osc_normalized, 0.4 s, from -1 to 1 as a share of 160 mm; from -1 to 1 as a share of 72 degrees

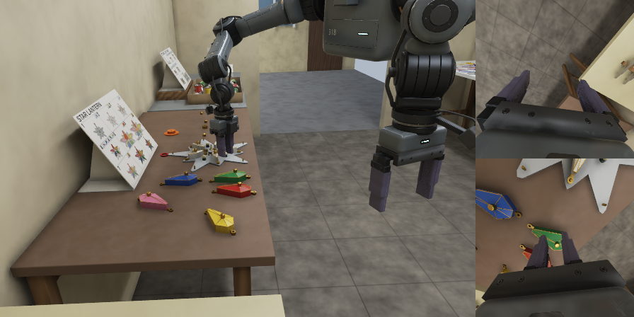R 389 -231 96, 0 0 -100, -89 -45 0, 29. L 300 450 244, 0 0 -100, 100 0 0, 94. Base. Camera 742 837 545, -32 -86 -39, -93 36 -4

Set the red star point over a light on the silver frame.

[0.026, 0.646, -0.032, 0.002, 0.004, -0.564, 0.39, 0.000, 0.000, 0.000, 0.000, 0.000, 0.000, -1.00, 0.000, 0.000, 0.000]
